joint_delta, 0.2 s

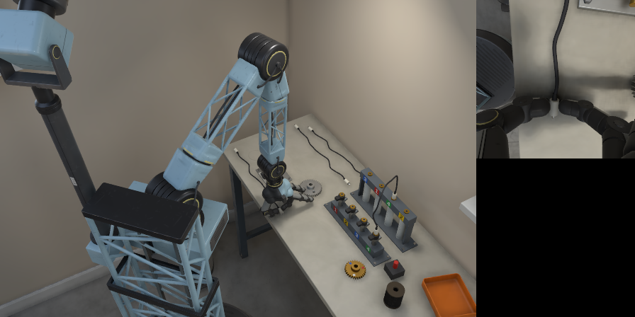R joints 27 46 0 137 12 -10 3, 446 -211 5, 9 -8 -99, 74 -66 12, 11, tips 0 -20 157, 30 125 157, 0 14 160, -30 125 157. Torso joints 635. Base. Camera -743 -604 1523, 65 31 -70, 36 -93 -7

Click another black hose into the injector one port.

R499499500501500498500489t500503501i500501499m500495500r500500500 B500500500
